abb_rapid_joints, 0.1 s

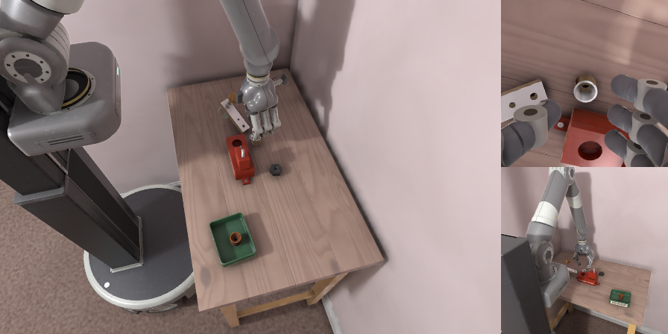R joints -2 40 0 119 -6 25 72, 516 14 94, 0 0 -100, 22 -98 0, 44, tips 0 -35 176, 30 33 178, 0 33 178, -30 33 178. Torso joints 866. Camera 342 -594 798, 14 54 -83, 97 -25 0
MoveAbsJ [-1.9,39.9,-0.2,119.0,-5.6,24.8,72.1], vmax, fine, tool0;
g_MoveTo 44.1;
Set_thumb [0.0,-34.7,176.3];
Set_index [30.3,32.6,178.2];
Set_middle [0.0,32.7,177.9];
Set_ring [-30.3,32.6,178.1];
Set_torso [865.8];

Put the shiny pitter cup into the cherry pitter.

MoveAbsJ [-1.3,43.3,0.5,118.2,-6.3,21.5,69.8], vmax, fine, tool0;
g_MoveTo 44.6;
Set_thumb [0.0,-34.9,176.2];
Set_index [30.3,32.7,178.1];
Set_middle [0.0,32.7,177.7];
Set_ring [-30.3,32.7,178.0];
